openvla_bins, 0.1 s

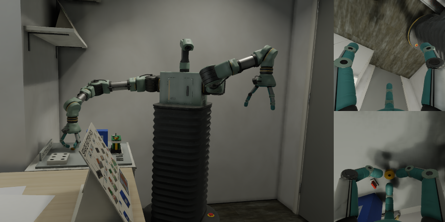R -546 212 1616, -3 99 14, -75 -11 65, 32, tips 0 -24 132, 21 12 132, -21 12 133. L 466 -28 1337, -3 99 13, -93 -8 35, 142, tips 0 82 147, 71 -41 147, -71 -41 147. Base. Camera 470, 3 -99 -13

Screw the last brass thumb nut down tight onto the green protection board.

128 129 128 128 128 128 40 128 128 128 128 128 128 128 128 128 128 128 128 128 128 128 255 128 128 128 128 128 128 128 128 128 128 128 128
